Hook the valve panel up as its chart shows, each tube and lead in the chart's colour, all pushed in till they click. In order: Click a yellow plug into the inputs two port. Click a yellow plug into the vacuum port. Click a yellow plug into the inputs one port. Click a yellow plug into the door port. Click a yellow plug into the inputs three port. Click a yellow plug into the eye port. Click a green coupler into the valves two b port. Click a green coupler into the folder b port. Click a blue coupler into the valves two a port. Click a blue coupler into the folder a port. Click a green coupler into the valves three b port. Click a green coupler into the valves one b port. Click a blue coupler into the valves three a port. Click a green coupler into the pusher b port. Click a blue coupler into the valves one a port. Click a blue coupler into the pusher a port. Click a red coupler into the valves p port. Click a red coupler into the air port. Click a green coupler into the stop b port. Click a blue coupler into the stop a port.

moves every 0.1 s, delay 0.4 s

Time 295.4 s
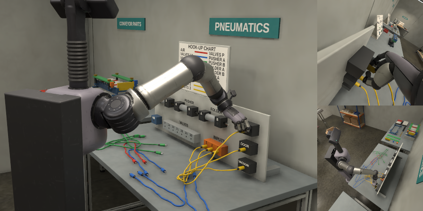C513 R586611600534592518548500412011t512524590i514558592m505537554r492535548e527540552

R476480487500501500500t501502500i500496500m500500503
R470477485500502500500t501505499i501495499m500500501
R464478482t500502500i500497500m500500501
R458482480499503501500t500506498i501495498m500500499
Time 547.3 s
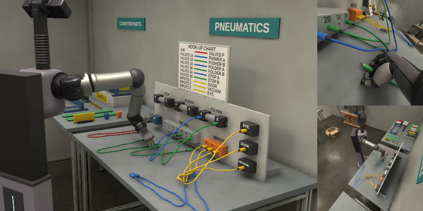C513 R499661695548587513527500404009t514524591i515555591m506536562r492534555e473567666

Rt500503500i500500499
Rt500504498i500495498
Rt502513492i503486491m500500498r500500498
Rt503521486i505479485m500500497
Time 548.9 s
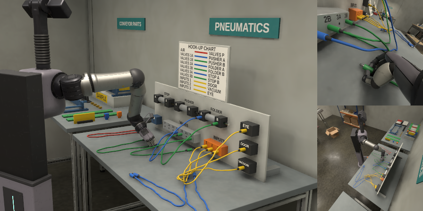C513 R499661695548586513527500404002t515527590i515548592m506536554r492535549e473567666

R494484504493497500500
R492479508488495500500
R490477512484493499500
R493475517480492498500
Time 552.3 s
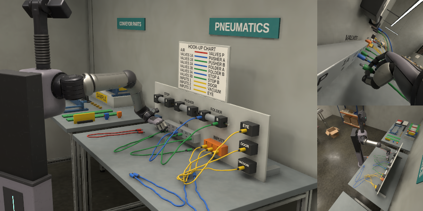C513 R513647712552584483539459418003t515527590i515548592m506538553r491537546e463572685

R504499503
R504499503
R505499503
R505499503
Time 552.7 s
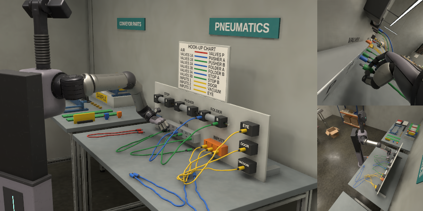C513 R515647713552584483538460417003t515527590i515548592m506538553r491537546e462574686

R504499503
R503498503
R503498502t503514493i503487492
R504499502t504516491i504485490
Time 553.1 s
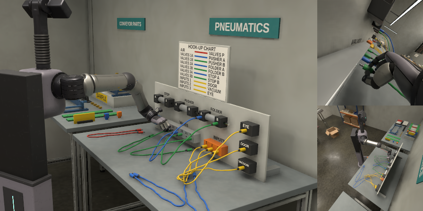C513 R516647714552584483538460416003t515527590i515548592m506538553r491537546e462575687

Rt504519489i504483487
Rt505521488i505481486
Rt505523486i505479484
Rt505524484i505478482
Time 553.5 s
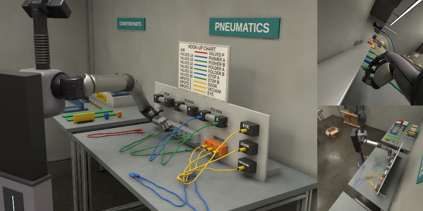C513 R517647715552584483538460417003t514527590i515547592m506538553r491537546e461576687

Ri505479483
R502498502
R503499504
R505499507
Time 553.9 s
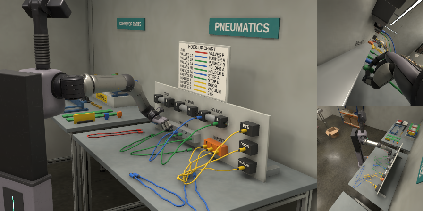C513 R518647715552584483538460417003t514528590i515547591m506538553r491537546e461577687

R506500508
R508500509
R508501510
R508501510
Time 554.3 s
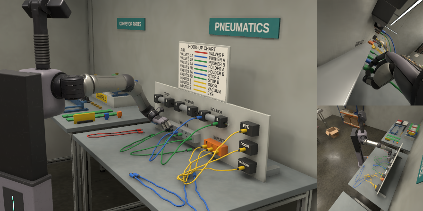C513 R518647715552584483538460417002t513528590i516547592m506538553r491537546e460578688

R506500510
Rt506522486i506477482
R505501509
hold
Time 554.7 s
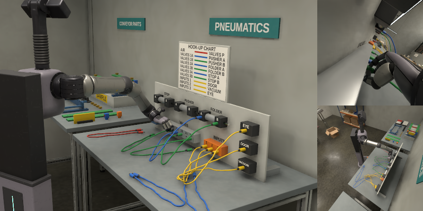C513 R519648716551584482537460416002t513529589i515549592m506538553r491537546e459581689

hold
Rt506519488i505478484
R503500507t503509495i502488494
R502500505t500499500i500499500
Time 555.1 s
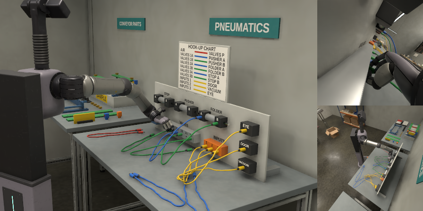C513 R520648717552584483537460416001t511530589i515549592m506538553r491537546e458582690

R500500504t501498500i500501500
R498500501t501496500i500501499
R494498498t500495501i500501499
R490496496t500491501i499506498m500499503r500499503
R487494495t502493501i500506498m500500505r500497505
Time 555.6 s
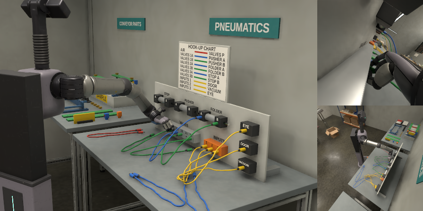C513 R520648718552584483537460416003t510530589i514553593m506538553r491537546e458581690

R483490494t503495501i500506499m500500505r500498505
R479486493500499500500i500501500m500500505r500499505
R473480491500498500500m500499504r500500504
R470476487500496500500m500499504
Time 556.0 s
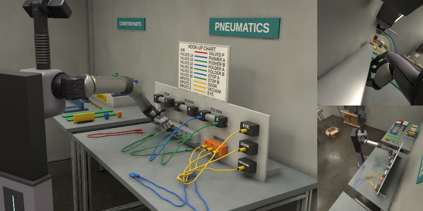C513 R519648717552584483538460417012t511523589i514557592m506537554r492536548e460578689

R472475477501495500500
R478477464501493500500
R487480449502492500500e521463452
R494483438502491501500e522467441
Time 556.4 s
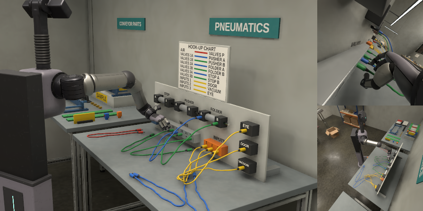C513 R512643715552584484539460417016t513520590i514560591m506537561r492534554e462568685

R498485431502490501500e520472433
R498487430502489501500
R497488435502488501500
R496488442502486502500
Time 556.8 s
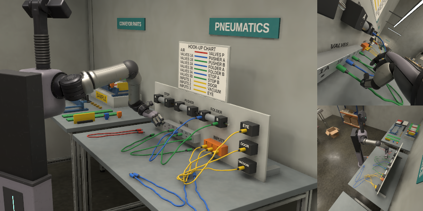C513 R505635703554584490546461420016t513520590i514560591m506537562r492534555e469554671

R496489454503484502500
R495491465503481502500
R495491475504478502500e481469465
R495491479503477503500e473458485
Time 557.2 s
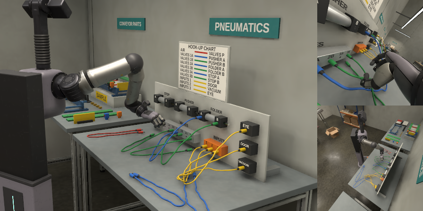C513 R505631680553585500557464426016t513520590i514560591m506537562r492534555e473546646

R496490480503476503500e468453499
R496491479503477504500e467457504
R496491479503477504500e468464504
R497491479503477504500e472471501
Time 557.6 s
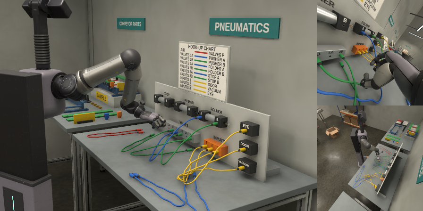C513 R504628668549586516574469441016t513520590i514560591m506537562r492534555e467537631

R497490480503476504500e475477497
R497490480502476505500e479482497
R496491481501476505500e483486500
R496491481501476505500e488490501
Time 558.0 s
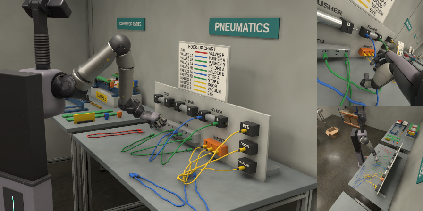C513 R502625662538587532589474463016t513520590i514560591m506537562r492534555e456523632

R496492481501476505500e493494500
R496493479501476505500e497498498
R493499473500477505500e506505500
R489505465500477505500e516512505
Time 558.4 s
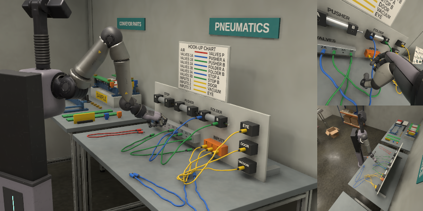C513 R501622655523587543597480488016t513520590i514560591m506537562r492534555e450518632

R484513455500478505500e529523509
R480519448500479505500e539535509
R478523443499480505500e544546505
R477524441499481505500e540551494
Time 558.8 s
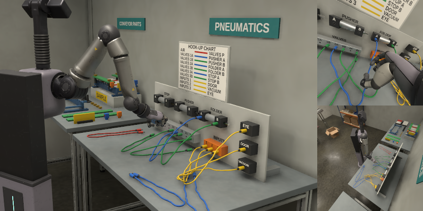C513 R499620647506587548598485515016t513520590i514560591m506537562r492534555e451519632

R477525440499481504500
R477525440499482504500
R477525440499482504500
R478526443498482504500
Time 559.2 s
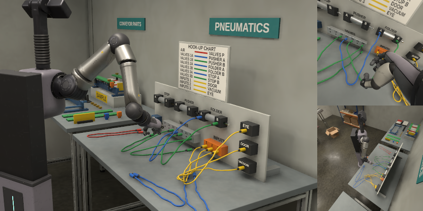C513 R493627629489588547592491539016t513520590i514560591m506537562r492534555e464532634

R482529452498483504500
R486532463498485503500
R491531478499488502500
R495527489499492501500
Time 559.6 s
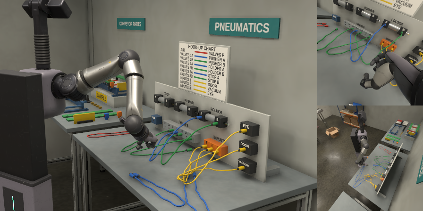C513 R484637606473587542580496560016t513520590i514560591m506537562r492534555e471548622

R499517497499495500500
R500508500
hold
hold
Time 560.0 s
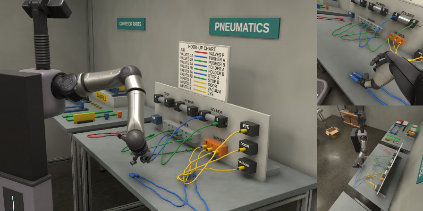C513 R480646596465586536570499571016t513520590i514560591m506537562r492534555e472560614

hold
hold
hold
R500499502
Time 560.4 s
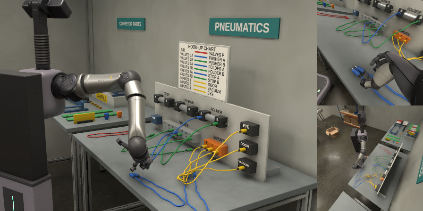C513 R480649595464587534568500573016t513520590i514560591m506537562r492534555e471562613

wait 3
Rt500495500i499504500
Rt499488502i498513503
Rt499484509i498519512
Rt500483513i500521513
Rt502480509i501514507
Rt501487504i501508500
